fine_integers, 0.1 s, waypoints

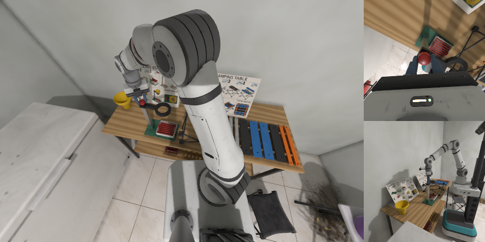R 455 377 289, 0 0 -100, 39 -92 0, 33. Base. Camera -6 151 790, 55 1 -83, 1 -100 0
45504,37716,28930,30776,6277,-44,3251,0,0,0

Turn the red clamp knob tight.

45508,37859,28904,31153,-4083,-51,2635,99,0,0
